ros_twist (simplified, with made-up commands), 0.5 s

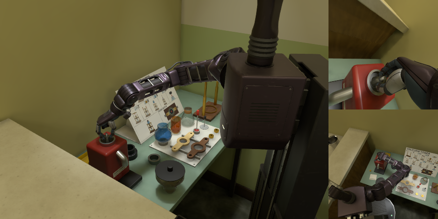R 529 -214 228, 0 0 -100, 99 16 0, 16, tips 13 25 104, 20 54 105, 5 52 105, -9 35 47, -18 35 43. Base. Camera 245 653 860, 6 -86 -50, -100 -6 0

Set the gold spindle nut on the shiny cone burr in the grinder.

twist: {linear: {x: -0.012, y: 0.063, z: 0.052}, angular: {x: 0.01, y: -0.08, z: 0.00}}
gripper: {position: 0.035}
thumb: {thumb_x: 0.000, thumb_y: -0.018, thumb_z: 0.000}
index: {index_x: 0.001, index_y: 0.017, index_z: 0.000}
middle: {middle_x: 0.000, middle_y: 0.024, middle_z: 0.001}
ring: {ring_x: 0.000, ring_y: -0.003, ring_z: 0.013}
little: {little_x: -0.001, little_y: -0.002, little_z: 0.007}
cmd_vel: {linear: {x: 0.000, y: 0.000}, angular: {z: 0.000}}
